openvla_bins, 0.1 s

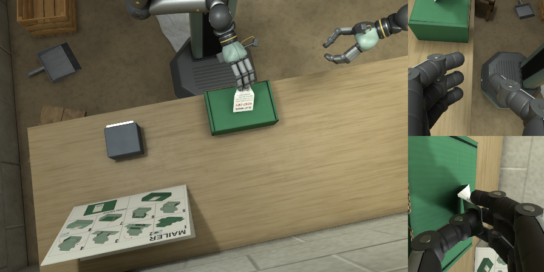R 142 -183 1056, 38 87 31, 22 24 -95, 0, tips 0 -4 144, 23 3 144, 0 9 147, -23 3 146. L 426 -289 1022, -76 25 60, -17 -97 19, 27, tips 0 23 144, 23 -22 146, 0 -22 146, -23 -22 146. Base. Camera 2009, 0 -20 -98

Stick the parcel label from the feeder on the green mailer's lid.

125 129 128 128 128 128 0 128 128 128 128 128 128 128 128 128 128 128 128 125 132 128 119 136 141 56 128 128 128 128 128 128 128 128 128 128 128 128 128 128 128
